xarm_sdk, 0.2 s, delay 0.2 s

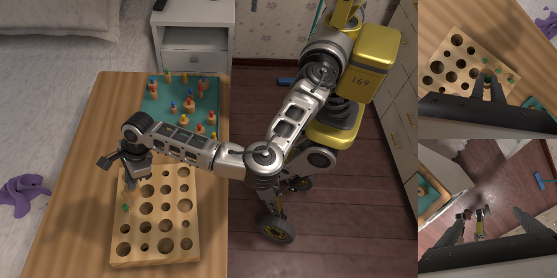R 379 -270 250, 0 0 -100, 0 -100 0, 110. L 398 613 168, 17 26 -95, 83 -55 0, 14. Base. Camera 13 878 923, 28 -53 -80, -89 -46 -1
right.set_servo_cartesian([379.5, -269.8, 249.5, -180.0, 0.0, -0.1])
right.set_gripper_position(850)
left.set_servo_cartesian([398.2, 613.0, 168.3, -179.9, -17.9, 56.4])
left.set_gripper_position(111)
base.move(0.0, 0.0, 0.0)

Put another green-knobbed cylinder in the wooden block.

right.set_servo_cartesian([379.4, -269.8, 249.6, -180.0, 0.0, -0.1])
left.set_servo_cartesian([362.6, 709.0, 163.9, -180.0, -18.3, 67.5])
left.set_gripper_position(4)
base.move(0.0, 0.1, 0.0)
